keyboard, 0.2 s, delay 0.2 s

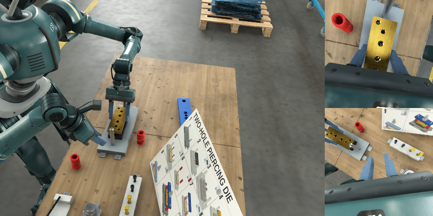R -158 711 658, 45 84 29, 54 0 -84, 26. L -130 850 908, -6 90 -43, -99 0 14, 56. Base. Camera 925, 4 66 75, 100 -6 0

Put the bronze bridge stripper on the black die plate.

L> d1 f5 x10
